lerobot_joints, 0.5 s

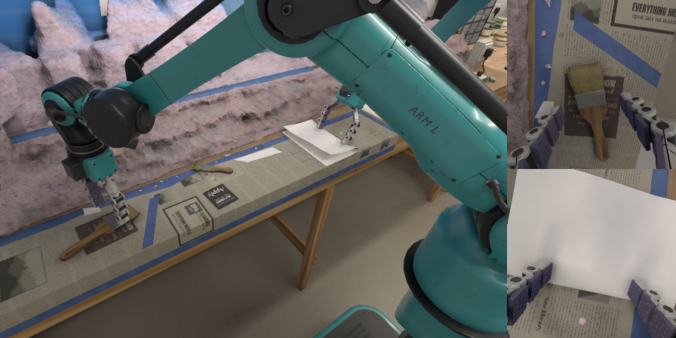R joints 6 53 150 25 93 -96, 573 -130 12, 0 42 -91, 100 0 0, 100. L joints 36 58 126 0 90 -106, 568 575 54, 0 0 -100, -94 -34 0, 75. Torso joints 276. Camera 16 598 558, 62 -46 -63, -57 -82 4
{"right_j1.pos": 6.4, "right_j2.pos": 52.5, "right_j3.pos": 150.0, "right_j4.pos": 24.6, "right_j5.pos": 92.7, "right_j6.pos": -96.0, "right_grip.pos": 87, "left_j1.pos": 36.4, "left_j2.pos": 57.7, "left_j3.pos": 125.7, "left_j4.pos": -0.1, "left_j5.pos": 89.6, "left_j6.pos": -106.4, "left_grip.pos": 65, "t1.pos": 276.5}

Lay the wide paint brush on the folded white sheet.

{"right_j1.pos": 6.3, "right_j2.pos": 53.1, "right_j3.pos": 150.5, "right_j4.pos": 24.8, "right_j5.pos": 92.6, "right_j6.pos": -96.0, "right_grip.pos": 86, "left_j1.pos": 36.3, "left_j2.pos": 60.7, "left_j3.pos": 128.4, "left_j4.pos": -0.1, "left_j5.pos": 89.7, "left_j6.pos": -107.3, "left_grip.pos": 58, "t1.pos": 276.2}
